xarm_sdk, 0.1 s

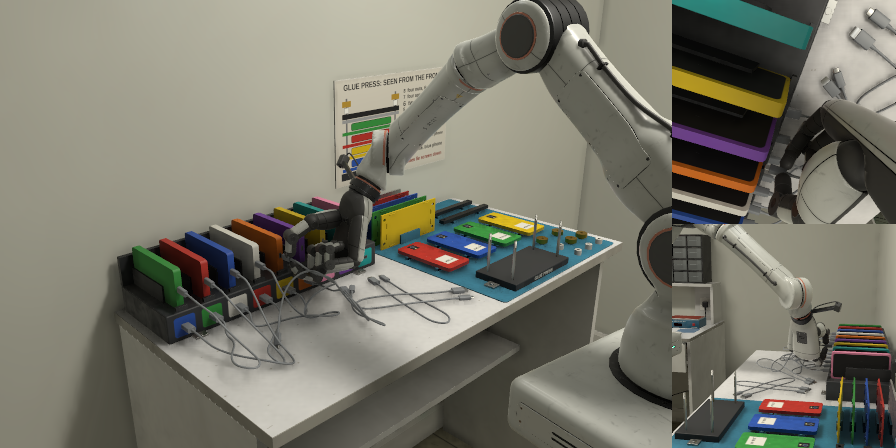R 713 220 93, 15 96 -24, -11 -23 -97, 0, tips 24 52 155, 26 80 157, 9 64 89, -14 61 80, -32 59 73. Base. Camera -288 748 572, 79 -51 -34, -55 -84 -2
arm.set_servo_cartesian([713.3, 219.6, 93.1, -104.1, 4.1, -9.7])
arm.set_gripper_position(0)
arm.move_thumb(23.9, 51.9, 154.5)
arm.move_index(26.0, 80.0, 156.9)
arm.move_middle(9.4, 63.9, 89.5)
arm.move_ring(-14.2, 61.2, 79.8)
arm.move_little(-31.6, 59.5, 72.5)
base.move(0.0, 0.0, 0.0)

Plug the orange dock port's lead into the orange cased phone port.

arm.set_servo_cartesian([715.6, 219.9, 92.1, -103.7, 4.0, -8.7])
arm.set_gripper_position(2)
arm.move_thumb(25.6, 57.5, 152.6)
arm.move_index(27.1, 74.1, 153.9)
arm.move_middle(9.4, 63.9, 89.4)
arm.move_ring(-14.3, 61.3, 79.5)
arm.move_little(-30.3, 58.7, 73.4)
base.move(0.1, 0.0, 0.0)
